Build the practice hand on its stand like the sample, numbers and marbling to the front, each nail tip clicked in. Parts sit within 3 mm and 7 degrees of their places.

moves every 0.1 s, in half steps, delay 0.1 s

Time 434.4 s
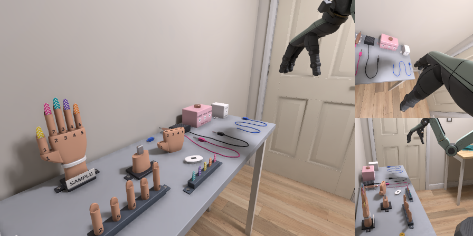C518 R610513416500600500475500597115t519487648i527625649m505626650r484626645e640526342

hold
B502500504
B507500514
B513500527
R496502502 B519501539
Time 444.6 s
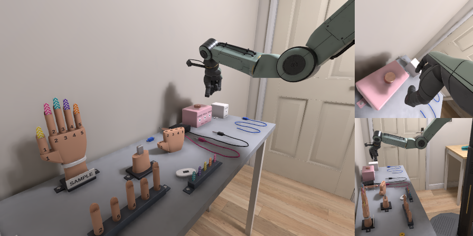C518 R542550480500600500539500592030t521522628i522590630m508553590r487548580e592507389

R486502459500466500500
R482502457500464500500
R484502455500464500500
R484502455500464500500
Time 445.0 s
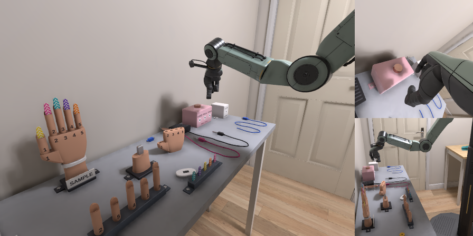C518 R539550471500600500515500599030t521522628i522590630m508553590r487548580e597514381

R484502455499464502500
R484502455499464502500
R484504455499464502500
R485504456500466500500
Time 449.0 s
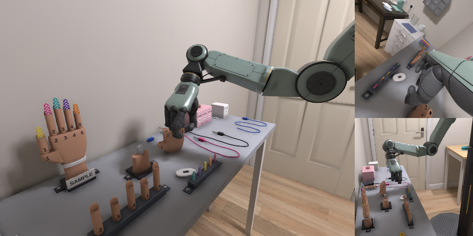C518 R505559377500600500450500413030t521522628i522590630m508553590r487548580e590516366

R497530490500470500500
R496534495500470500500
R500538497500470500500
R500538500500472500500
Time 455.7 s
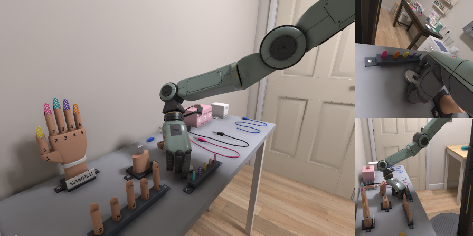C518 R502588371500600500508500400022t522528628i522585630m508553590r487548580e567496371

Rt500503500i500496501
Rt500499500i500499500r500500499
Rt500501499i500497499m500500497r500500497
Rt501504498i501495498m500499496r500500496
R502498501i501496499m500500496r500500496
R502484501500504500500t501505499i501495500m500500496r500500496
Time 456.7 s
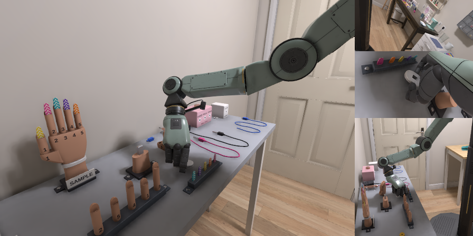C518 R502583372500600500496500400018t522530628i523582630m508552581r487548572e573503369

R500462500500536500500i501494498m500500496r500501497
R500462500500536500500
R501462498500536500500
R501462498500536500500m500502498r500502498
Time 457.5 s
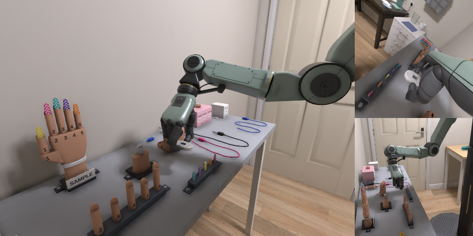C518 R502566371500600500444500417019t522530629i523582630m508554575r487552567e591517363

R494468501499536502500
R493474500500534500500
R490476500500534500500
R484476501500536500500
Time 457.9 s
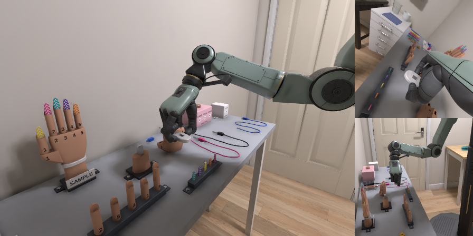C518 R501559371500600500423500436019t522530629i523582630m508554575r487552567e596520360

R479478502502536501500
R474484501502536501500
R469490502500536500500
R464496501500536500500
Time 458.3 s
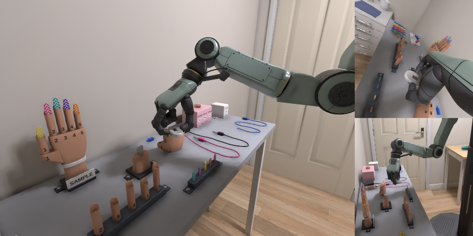C518 R496555372500600500408500460019t522530629i523582630m508554575r487552567e598522358

R463500502502536501500
R463500502502534501500
R462500501502534501500
R462500501502536501500
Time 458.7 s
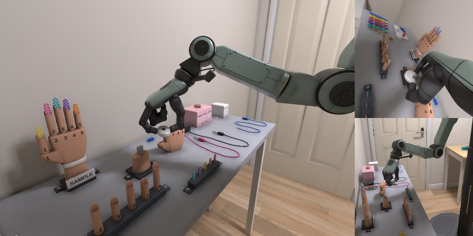C518 R487555372500600500401500486019t522530629i523582630m508554575r487552567e595521356

R462498504502536501500
R460500503500536500500
R462500501500536500500
R466500502502536501500
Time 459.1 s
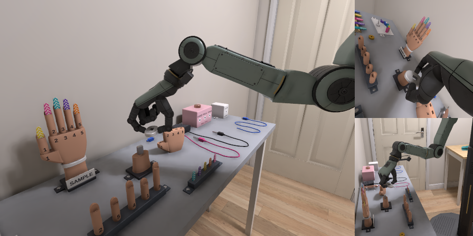C518 R479555373501600500401501514019t522530629i523582630m508554575r487552567e591519353

R469504502502536501500
R472504501502534501500
R477510500502532501500
R483518502502532501500
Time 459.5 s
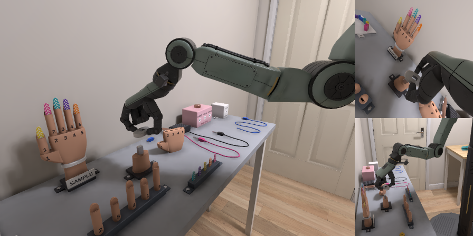C518 R472556373500600500408500540019t522530629i523582630m508554575r487552567e585516351

R489524502500530500500
R496526499500528500500
R498526499502522501500
R500524500502514501500
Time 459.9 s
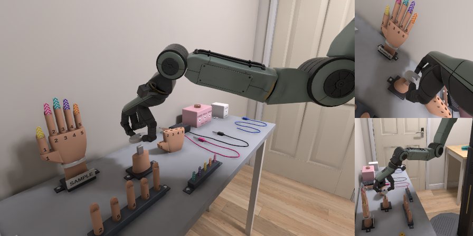C518 R470561373500600500419500559019t522530629i523582630m508554575r487552567e582514348

R500516500500508500500
R501506498
hold
hold
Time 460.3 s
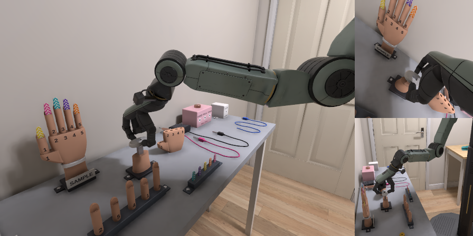C518 R470564373500600500423500564019t522530629i523582630m508554575r487552567e581514348

R500500500
R500502500
R502506501502500501500
R502510501500500503500
R502512501
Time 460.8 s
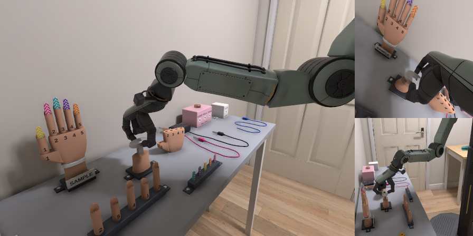C518 R470565373500600500423500563019t522530629i523582630m508554575r487552567e582514347

R502510501
R500510500
R500510500
R500510500
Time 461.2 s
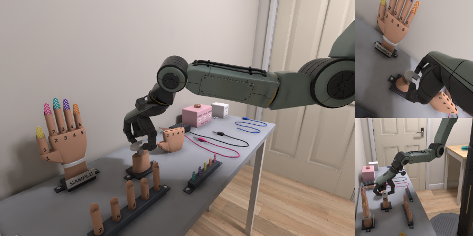C518 R470567373499600500423499563019t522530629i523582630m508554575r487552567e582515348

R500512500
R500512500
R500510500
R502510501
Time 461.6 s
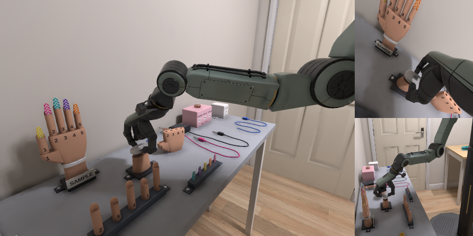C518 R470570373499600500423499563019t522530629i523582630m508554575r487552567e582515348

R502510501
R500510500
R500510500
R501506498
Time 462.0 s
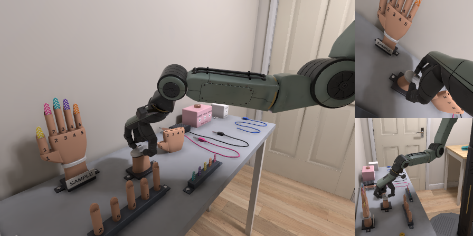C518 R470572374499600500423499563019t522530629i523582630m508554575r487552567e582515348

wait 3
Rt501504499i501495498
Rt500502500i500498500
Rt500499500i500501500
hold
R500502500t500499500i500501500
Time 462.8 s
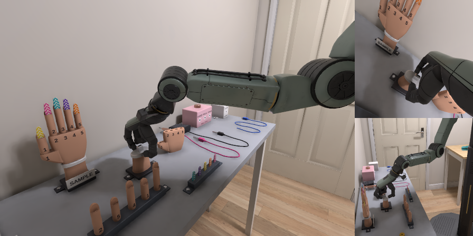C518 R470573373499600500423499563021t522529629i523583631m508554575r487552567e582515347

Rt500499500
Rt500497500i500502500
Rt499493500i499507499m500499503r500499503
Ri499506500m500498508r500497507
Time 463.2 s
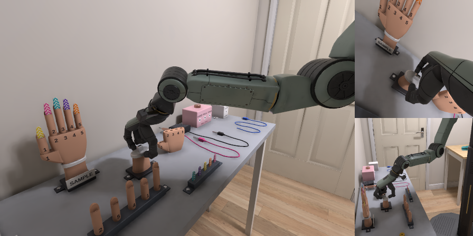C518 R470573373499600500423499563024t522527629i523585630m508554575r487552567e582515347

Rt500497500m500498509r500497508
R500498500m500499509r500499507
R500484500m500500506r500500505
R500468500m500500503r500500504
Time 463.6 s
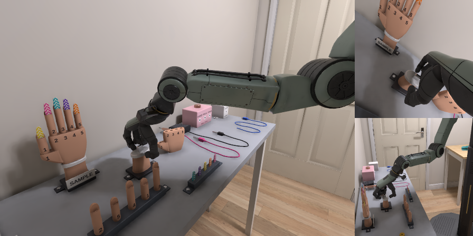C518 R470573373499600500423499563030t522522629i522590630m508552586r487549577e582515347

R500452500m500501502
R500444500
R500450500m500500501
R500464500
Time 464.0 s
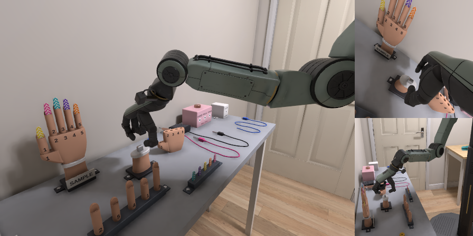C518 R470562373499600500423499563030t522522629i522590630m508553589r487548580e582515347

R500482500
R499494502
hold
hold
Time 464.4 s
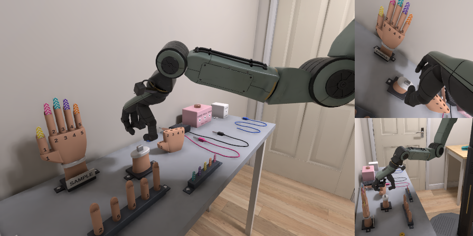C518 R470559373499600500423499563030t522522629i522590630m508552589r487548580e582514348

hold
Rt500499503i499503505
Rt501491513i498513515
Rt502478519i498525518
Rt497469514i499527511
Rt498476505i501514503
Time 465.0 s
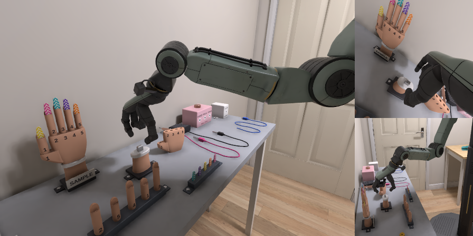C518 R470559373499600500423499563049t523512643i519607647m508552589r487548580e581514348

Rt497488499i501508499
Rt499496499
hold
R502500501t499505501i499499500
R509496512500504500500t500510501i500495501
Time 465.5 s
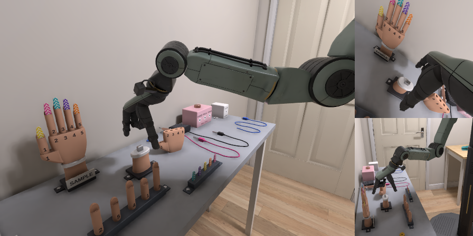C518 R470559373499600500423499563083t520487648i520625648m508552589r487548580e581514348

R521492526500508500500t500512501i500493502
R536488545500512500500t500511500i500491501
R547486560500516500500t500510500i500490501
R556484569500518500500t500510500i500490500
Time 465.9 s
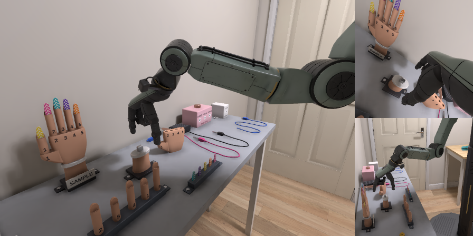C518 R474557379499600500426499568065t520501649i520617650m508552589r487548580e584516349

R558480576500520497500t500510500i500490500
R561482578500522497500t500511500i500490500
R558484576501524498500t500510500i500490500
R549502562501522498500t500508500i500490500
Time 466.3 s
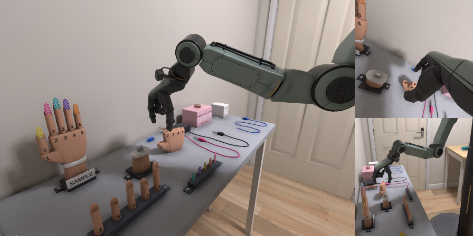C518 R487553396499600500437500578045t520513649i520603650m508552589r487548580e590518354

R535520544500518497500t500501500i500490500
R518530523500512497500t500502500i500496500
R504530508t500499500i500499500
R500520500t500504499i500495499m500500499r500500499
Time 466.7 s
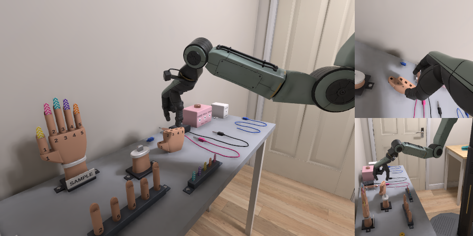C518 R495556406500600499449501586034t520519649i520592650m508552589r487548580e593520356

Rt499500500i500498500m500500501r499500500
Rt500501500i500498500m500500501r500500501
Ri500501500r500500501
R500502500t500501500
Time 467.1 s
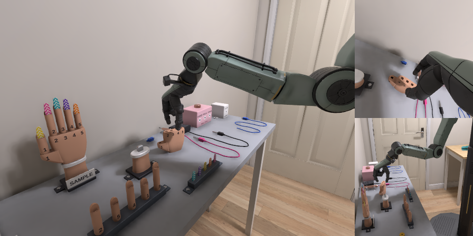C518 R495559406500600500449500586031t519521649i520590650m508552590r486548580e593520356

R500512500
R500524500
R500534500
R500538500
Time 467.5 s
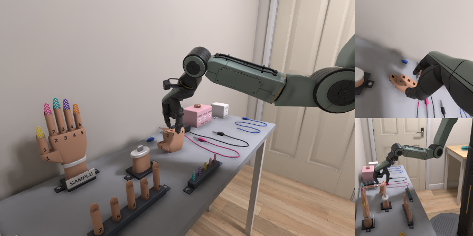C518 R495562406501600500449500586031t520521649i520590650m508552590r487548580e594520356

R501534498
R500524500
R500512500
R500504500
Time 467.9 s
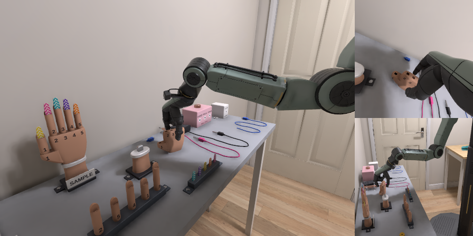C518 R495569406501600500449501586031t520521649i520590650m508552590r487548580e595521355

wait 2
Rt500501500i500499500
Rt500505500i500495500
hold
Rt500505500i500495500
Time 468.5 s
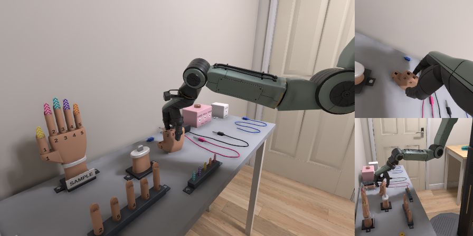C518 R495569406500600500449500586027t520524649i520588650m508552590r487548580e595521355

Rt500504500i500495500
Rt500504500i500495500
Rt500504500i500495500
Rt499504500i500495500
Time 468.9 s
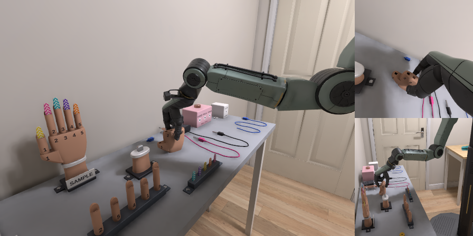C518 R495569406500600500449500586019t520529649i520582650m508552590r487548580e595521355

Rt500505500i501495500
Rt500505500i501495500
Rt500505500i500495500
Rt500505500i500499500
